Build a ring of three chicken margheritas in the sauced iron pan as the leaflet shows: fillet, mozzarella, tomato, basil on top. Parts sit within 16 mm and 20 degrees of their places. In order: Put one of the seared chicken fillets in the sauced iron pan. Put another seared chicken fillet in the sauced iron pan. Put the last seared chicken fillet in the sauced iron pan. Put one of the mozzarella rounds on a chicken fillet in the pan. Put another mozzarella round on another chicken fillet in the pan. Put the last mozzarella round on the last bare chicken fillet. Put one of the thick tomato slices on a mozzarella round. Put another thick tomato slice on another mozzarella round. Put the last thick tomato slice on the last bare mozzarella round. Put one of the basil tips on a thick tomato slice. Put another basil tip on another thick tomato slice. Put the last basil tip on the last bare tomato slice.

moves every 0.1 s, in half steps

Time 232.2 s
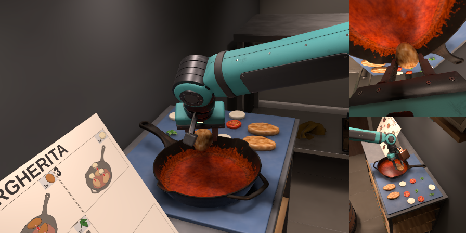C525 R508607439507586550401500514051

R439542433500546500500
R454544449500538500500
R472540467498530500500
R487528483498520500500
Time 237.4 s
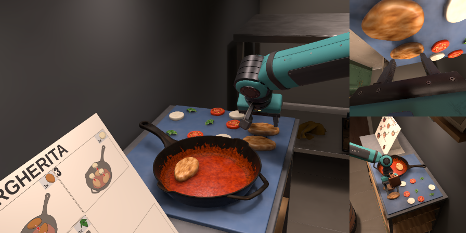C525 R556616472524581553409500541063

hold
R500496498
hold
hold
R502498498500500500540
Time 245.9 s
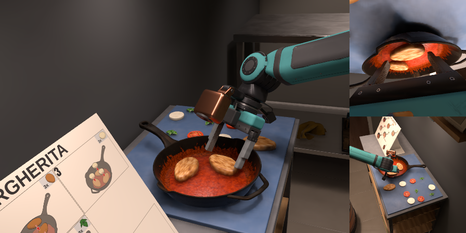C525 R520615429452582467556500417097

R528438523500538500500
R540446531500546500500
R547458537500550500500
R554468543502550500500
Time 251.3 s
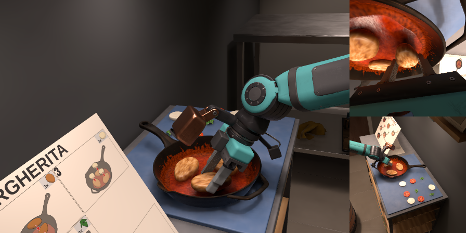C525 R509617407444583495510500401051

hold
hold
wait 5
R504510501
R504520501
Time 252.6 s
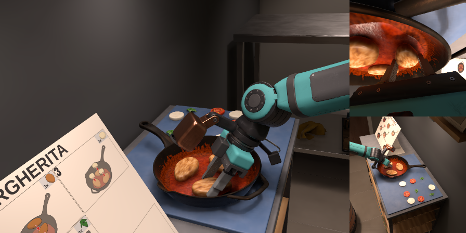C525 R509621407444583495510500401051

hold
hold
R502498498500500500512
R502494498
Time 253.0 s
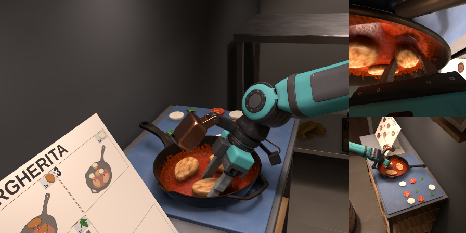C525 R509621407444582494510500401060

R500482498
R502466502
R507448522500508500500
R516434547500516502500
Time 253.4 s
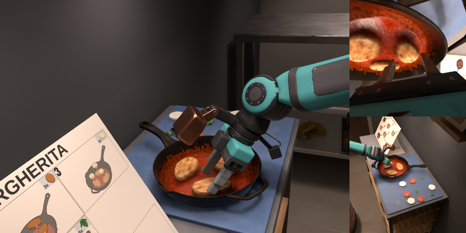C525 R509616408444582495509500400063

R528436584500528502500
R537446611500538502500
R544460633502544502500
R546470641502546502500
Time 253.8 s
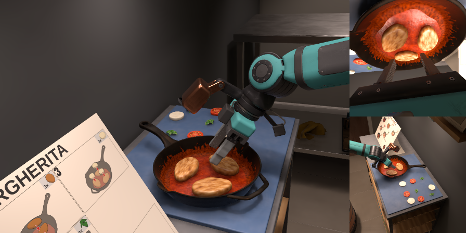C525 R515608426443582506489500401063

R550478644502546502500
R549486646502548502500
R551492647502548502500
R551496647503548503500
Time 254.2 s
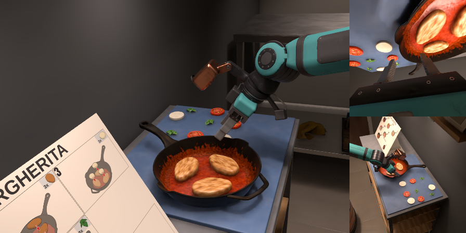C525 R523605449445581520464499407063

R553500647503548503500
R551504647504548501500
R554508645504548501500
R551514647504548501500
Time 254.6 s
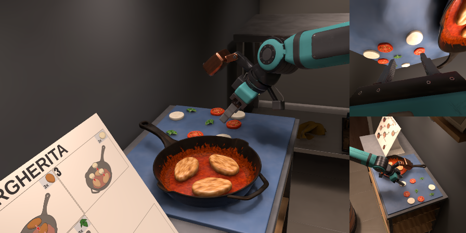C525 R531606472451580535441499419063

R552520645504548501500
R551528640504546501500
R548538625504544501500
R540544605504538501500
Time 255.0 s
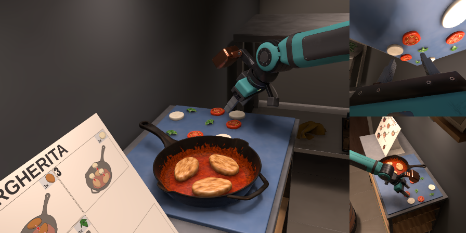C525 R539611494461580546423499436063

R531546574504530501500
R519540545504522501500
R510526521
hold
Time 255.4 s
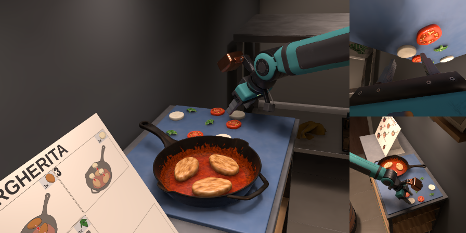C525 R542618502466579552416500446063

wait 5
R498498498
hold
hold
R498500498
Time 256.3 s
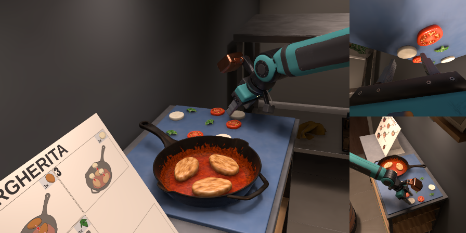C525 R542618502467579552416500446063

R498504498
R498508500
R498510502
R498512502
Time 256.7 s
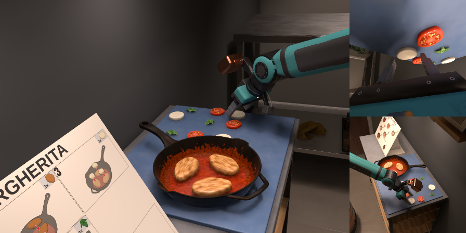C525 R541619502467579552416500446063

R498512502
R498512502
R498512502
R498512502
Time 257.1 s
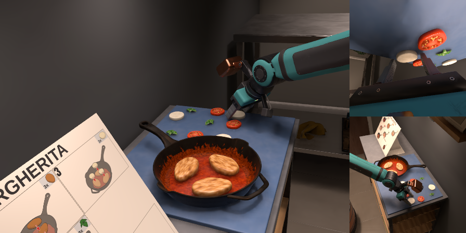C525 R541622503467579552416500446063

R498512502
hold
R500498498
hold
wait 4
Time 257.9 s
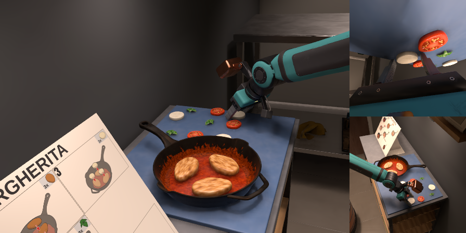C525 R541623503467579552416500446063

R500498498500500500481
hold
hold
hold
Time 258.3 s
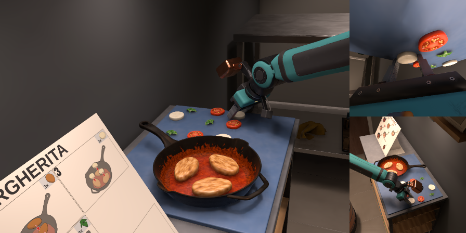C525 R541623503467579552416500446048

R500492498
R499480494
R496466481500500500497
R488452452500496500500
R479448421500490500500
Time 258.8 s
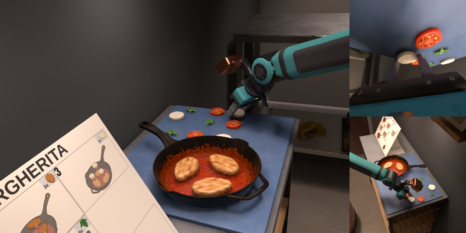C525 R540619501466579552416500446046

R471448393500486500500
R464450375500482500500
R462456365500482500500
R461462360500482500500
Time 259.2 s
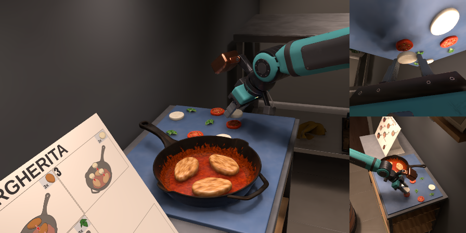C525 R535611483462579549421500439046

R461466360500482500500
R460470358498482500500
R462476358498482500500
R460482358498482500500
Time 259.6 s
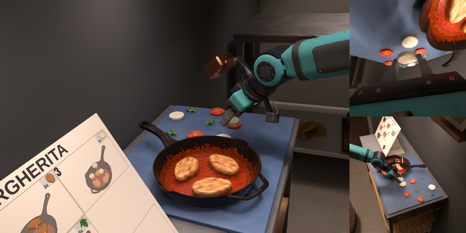C525 R528607461458579545427501432046

R462490356498480500500
R461502362500480500500
R466516376500482502500
R474528398500486502500
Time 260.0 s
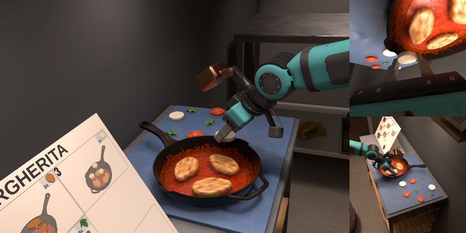C525 R522606439454579541434501425046

R483534431498490502500
R490532461498492500500
R496522483
hold
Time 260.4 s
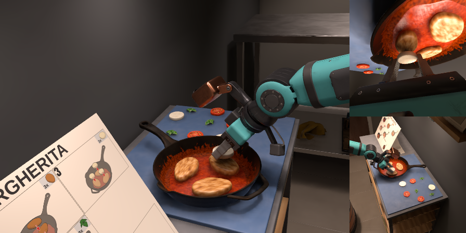C525 R520612430452579538438500421046

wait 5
R502496500
hold
hold
hold
R502510498
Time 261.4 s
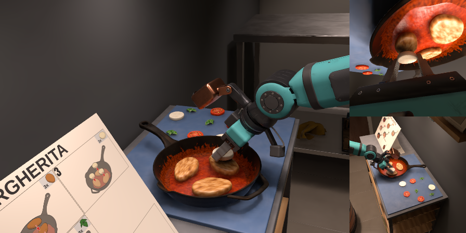C525 R520612430452579538438500421046

R502520498
R502524498
R502518498
hold
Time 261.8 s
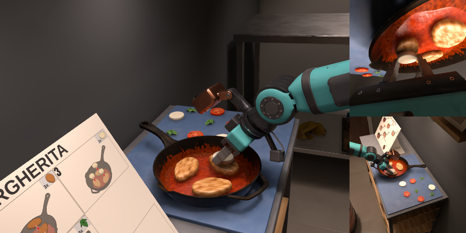C525 R520615430452579538438500421046

hold
hold
hold
R502498500500500500513
R502494500
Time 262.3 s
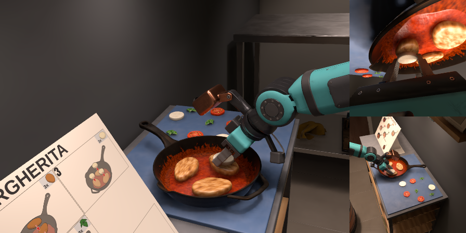C525 R520616430452579538438500421048

R502482500
R503466505500502500500
R507448526495508495500
R511436554489516487500
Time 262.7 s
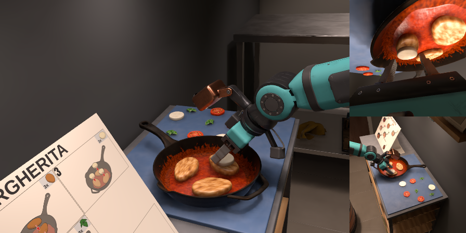C525 R520612431453579538438500422059

R513440591482526482500
R517456618479532477500
R520488633477534476500
R521518636475534476500
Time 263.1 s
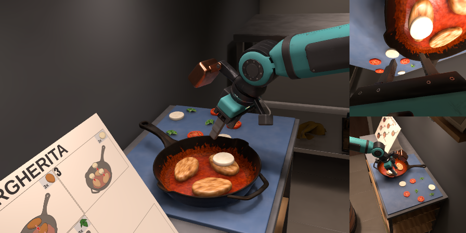C525 R522605447467588535427499432059

R518550613476532478500
R514572583477530483500
R510572547483522486500
R507560522488516491500
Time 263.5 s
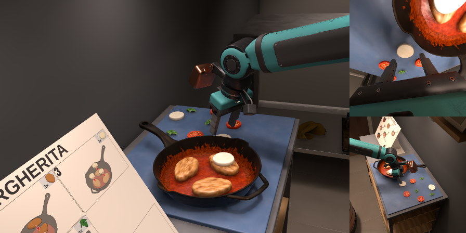C525 R525614463482595526416499445059

R505534507
hold
R500504498500502498500
hold
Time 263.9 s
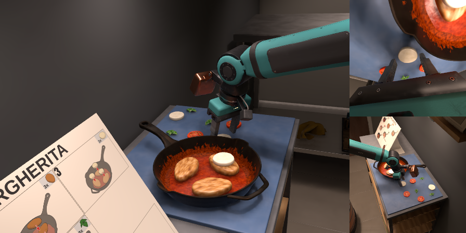C525 R525619464485596524414500448059

hold
R502498500500500500500
R500502502
R497514505
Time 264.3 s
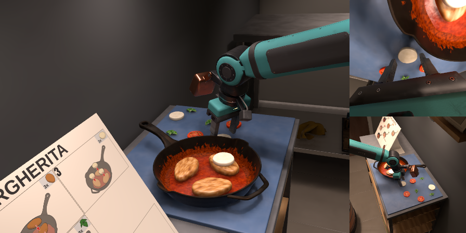C525 R525619464486596525414500449059

R494520509
R496520509
R497514505
R500506502
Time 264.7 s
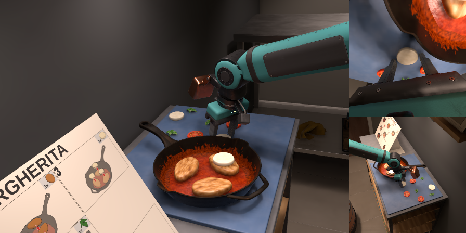C525 R524623465485596524414500449059

hold
hold
hold
R500498498500500500485
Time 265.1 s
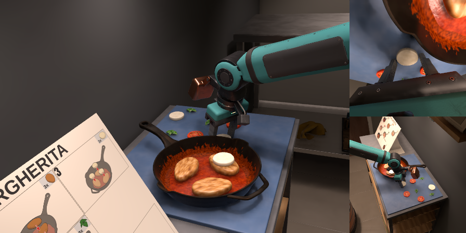C525 R524623465485596524414500449057

hold
hold
hold
R502490498
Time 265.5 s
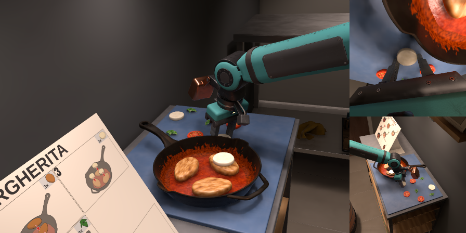C525 R524623465485596524414500449046

R502474498
R501450496500496500497
R498422489500488500500
R493408468500480500500
